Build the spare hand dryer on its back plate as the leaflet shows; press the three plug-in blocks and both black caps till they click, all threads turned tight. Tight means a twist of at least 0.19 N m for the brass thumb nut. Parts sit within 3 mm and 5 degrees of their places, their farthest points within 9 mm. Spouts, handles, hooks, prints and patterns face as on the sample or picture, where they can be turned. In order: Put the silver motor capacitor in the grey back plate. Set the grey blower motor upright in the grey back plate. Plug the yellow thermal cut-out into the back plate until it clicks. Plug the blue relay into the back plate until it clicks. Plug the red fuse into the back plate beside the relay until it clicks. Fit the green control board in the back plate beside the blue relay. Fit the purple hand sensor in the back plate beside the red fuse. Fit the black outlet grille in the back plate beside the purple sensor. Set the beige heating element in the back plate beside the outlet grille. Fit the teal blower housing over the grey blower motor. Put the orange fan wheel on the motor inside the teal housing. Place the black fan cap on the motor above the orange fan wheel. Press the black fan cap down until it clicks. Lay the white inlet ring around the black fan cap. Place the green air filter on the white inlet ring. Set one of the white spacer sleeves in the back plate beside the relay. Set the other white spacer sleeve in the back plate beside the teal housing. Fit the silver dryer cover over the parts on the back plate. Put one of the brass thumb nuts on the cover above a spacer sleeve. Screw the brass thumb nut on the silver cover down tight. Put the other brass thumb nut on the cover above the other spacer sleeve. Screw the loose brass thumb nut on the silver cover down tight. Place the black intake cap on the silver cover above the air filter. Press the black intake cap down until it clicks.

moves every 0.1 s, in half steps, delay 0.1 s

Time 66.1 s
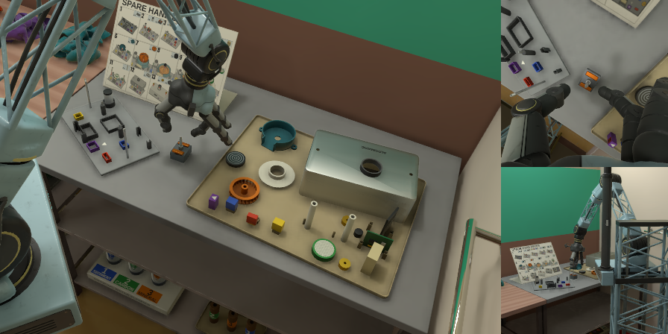C546 R470714495481598511598519503051t500462676i530622659m500536678r470624657e454556422

R494486504485532482500
R495490502485532482500
R495494502488530481500
R495502502491524484500
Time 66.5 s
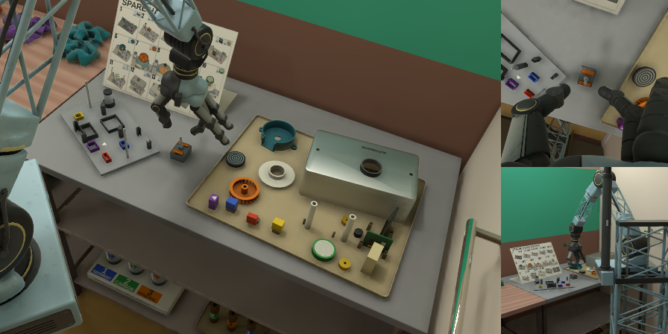C546 R470712495494600504597507478051t500462676i530622659m500536678r470624657e439554428

R496510501493518489500
R498512499496510494500
hold
hold
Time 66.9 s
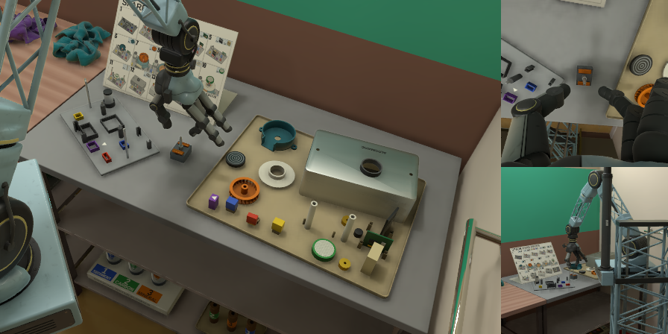C546 R469713495502600499594498465051t500462676i530622659m500536678r470624657e431554433

hold
R501522498498502499500
R501542496
R501552496
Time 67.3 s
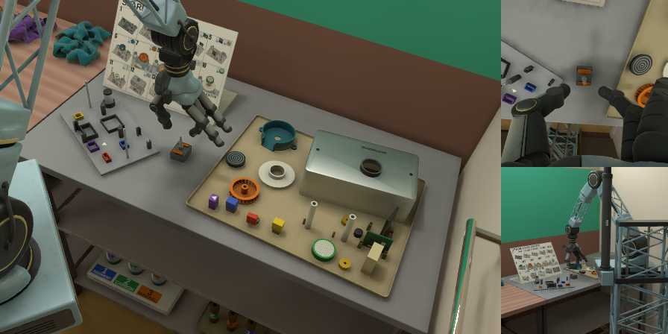C546 R469714495503600499593497464051t500462676i530622659m500536678r470624657e431555434

R501548498500502500500
R499546497
R500546500
R500544500
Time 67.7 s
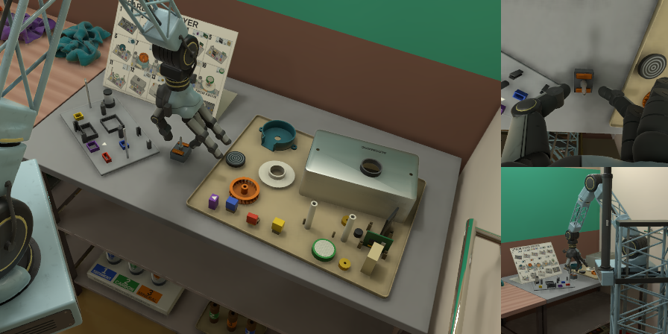C546 R470725494503600498593497463051t500462676i530622659m500536678r470624657e433560440

R501538498
R500524500
hold
hold
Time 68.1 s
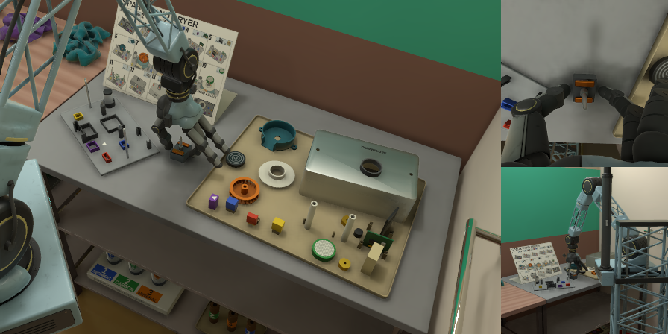C546 R470733494503600498593497463051t500462676i530622659m500536678r470624657e435565444

hold
Rt500504500i500502498m500497500
Rt500506500m500495500
hold
